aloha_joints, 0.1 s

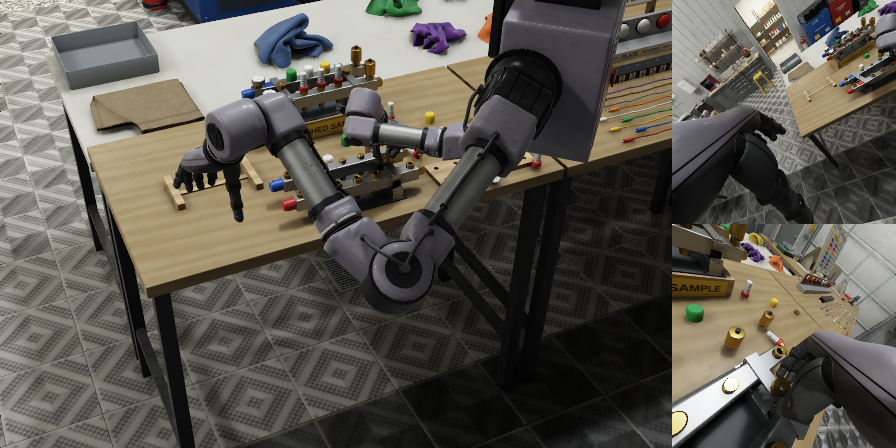R joints 13 -3 75 -37 -102 111, 429 -353 93, 1 0 -100, -40 -92 0, 26, tips 15 26 124, 22 67 125, 5 67 125, -12 42 56, -28 39 52. L joints 23 63 119 80 -86 -3, 481 400 458, 0 0 -100, -82 57 0, 96, tips 15 12 123, 26 -105 124, 5 -106 125, -16 -106 122, -40 -102 103. Torso joints 704. Base. Camera -135 1454 1335, 29 -74 -61, -93 -36 -1
[0.401, 1.094, 2.075, 1.398, -1.504, -0.059, 1.00, 0.015, 0.012, 0.123, 0.026, -0.105, 0.124, 0.005, -0.106, 0.125, -0.016, -0.106, 0.122, -0.040, -0.102, 0.103, 0.219, -0.052, 1.305, -0.646, -1.774, 1.945, 0.27, 0.015, 0.026, 0.124, 0.022, 0.067, 0.125, 0.005, 0.067, 0.125, -0.012, 0.042, 0.056, -0.028, 0.039, 0.052, 0.704, 0.000, 0.000, 0.000]

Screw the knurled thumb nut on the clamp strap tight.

[0.403, 1.091, 2.074, 1.397, -1.506, -0.059, 1.00, 0.015, 0.012, 0.123, 0.026, -0.105, 0.124, 0.005, -0.106, 0.125, -0.016, -0.106, 0.122, -0.040, -0.102, 0.103, 0.084, -0.056, 1.470, -0.696, -1.535, 1.559, 0.29, 0.015, 0.024, 0.124, 0.022, 0.069, 0.125, 0.005, 0.068, 0.125, -0.012, 0.041, 0.056, -0.028, 0.039, 0.052, 0.704, 0.000, 0.000, 0.000]
